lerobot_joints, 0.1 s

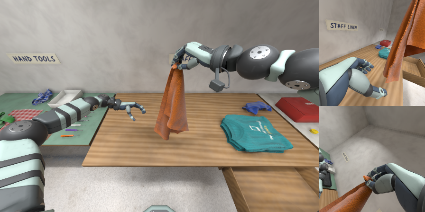R joints 145 53 73 113 24 -3 -51, 497 -60 1392, 48 52 -71, 48 52 71, 0, tips 15 39 102, 22 48 105, 3 48 105, -10 44 102. L joints 101 41 62 71 8 -58 -37, 555 113 1088, -53 -63 -57, -76 65 -2, 64, tips 13 -1 104, 18 -78 106, 3 -78 105, -11 -78 102. Torso joints 797. Base. Head 0 42. Camera 139 0 1537, 74 0 -67, 0 -100 0
{"right_j1.pos": 144.6, "right_j2.pos": 52.9, "right_j3.pos": 73.2, "right_j4.pos": 112.9, "right_j5.pos": 24.5, "right_j6.pos": -3.3, "right_j7.pos": -51.2, "right_grip.pos": 0, "right_thumb_x.pos": 15.2, "right_thumb_y.pos": 39.2, "right_thumb_z.pos": 101.6, "right_index_x.pos": 22.4, "right_index_y.pos": 48.3, "right_index_z.pos": 105.0, "right_middle_x.pos": 3.3, "right_middle_y.pos": 47.9, "right_middle_z.pos": 105.0, "right_ring_x.pos": -10.1, "right_ring_y.pos": 43.8, "right_ring_z.pos": 102.0, "left_j1.pos": 101.4, "left_j2.pos": 40.6, "left_j3.pos": 61.5, "left_j4.pos": 70.7, "left_j5.pos": 8.4, "left_j6.pos": -57.6, "left_j7.pos": -37.5, "left_grip.pos": 79, "left_thumb_x.pos": 12.6, "left_thumb_y.pos": -1.2, "left_thumb_z.pos": 104.5, "left_index_x.pos": 17.6, "left_index_y.pos": -77.6, "left_index_z.pos": 105.6, "left_middle_x.pos": 3.3, "left_middle_y.pos": -77.9, "left_middle_z.pos": 105.3, "left_ring_x.pos": -10.7, "left_ring_y.pos": -78.1, "left_ring_z.pos": 102.1, "t1.pos": 797.2, "forward.pos": 0.0, "left.pos": 0.0, "turn_left.pos": 0.0, "pan.pos": -0.1, "tilt.pos": 42.1}

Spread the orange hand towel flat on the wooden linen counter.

{"right_j1.pos": 144.7, "right_j2.pos": 52.9, "right_j3.pos": 73.2, "right_j4.pos": 113.0, "right_j5.pos": 24.5, "right_j6.pos": -3.3, "right_j7.pos": -51.2, "right_grip.pos": 0, "right_thumb_x.pos": 16.6, "right_thumb_y.pos": 58.3, "right_thumb_z.pos": 91.4, "right_index_x.pos": 17.2, "right_index_y.pos": 33.1, "right_index_z.pos": 98.0, "right_middle_x.pos": 3.4, "right_middle_y.pos": 41.2, "right_middle_z.pos": 101.6, "right_ring_x.pos": -10.1, "right_ring_y.pos": 43.7, "right_ring_z.pos": 102.0, "left_j1.pos": 96.3, "left_j2.pos": 36.6, "left_j3.pos": 66.3, "left_j4.pos": 64.9, "left_j5.pos": 6.9, "left_j6.pos": -60.5, "left_j7.pos": -32.9, "left_grip.pos": 78, "left_thumb_x.pos": 12.6, "left_thumb_y.pos": -1.5, "left_thumb_z.pos": 104.5, "left_index_x.pos": 17.7, "left_index_y.pos": -77.7, "left_index_z.pos": 105.6, "left_middle_x.pos": 3.3, "left_middle_y.pos": -77.4, "left_middle_z.pos": 105.3, "left_ring_x.pos": -10.7, "left_ring_y.pos": -77.8, "left_ring_z.pos": 102.1, "t1.pos": 797.2, "forward.pos": 0.0, "left.pos": 0.0, "turn_left.pos": 0.0, "pan.pos": -0.1, "tilt.pos": 42.1}
